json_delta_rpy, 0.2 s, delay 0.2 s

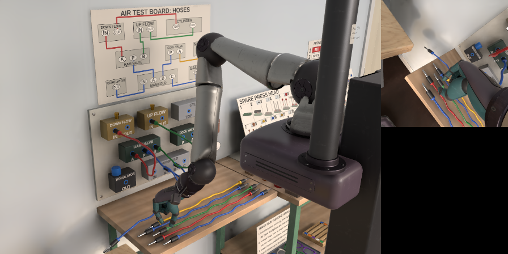R 414 176 912, 6 -7 -100, 93 37 4, 9, tips 16 29 124, 15 64 125, 7 43 74, -10 40 66, -22 39 59. Base. Camera -405 790 1604, 71 -61 -35, -66 -75 0

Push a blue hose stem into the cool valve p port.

{"arm": {"position": {"x": 25.4, "y": 27.7, "z": -5.4}, "rotation": {"roll": 4.1, "pitch": 0.9, "yaw": -7.0}}}
